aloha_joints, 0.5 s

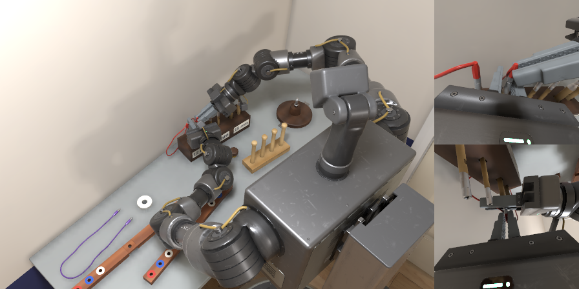R joints 78 39 -93 94 -28 11 70, 607 -89 152, 23 79 -57, -96 28 0, 7. L joints 44 1 -86 80 50 -45 -148, 645 -86 112, 95 -27 -18, -28 -96 0, 17. Torso joints 744. Base. Camera -201 540 1246, 48 -42 -77, -65 -76 1
[0.765, 0.021, -1.507, 1.394, 0.869, -0.783, -2.582, 0.15, 1.370, 0.687, -1.630, 1.633, -0.496, 0.187, 1.230, 0.06, 0.744, 0.000, 0.000, 0.000]

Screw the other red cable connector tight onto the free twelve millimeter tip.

[0.731, 0.044, -1.570, 1.515, 1.031, -0.819, -2.715, 0.15, 1.372, 0.687, -1.630, 1.632, -0.498, 0.190, 1.230, 0.00, 0.744, 0.000, 0.000, 0.000]
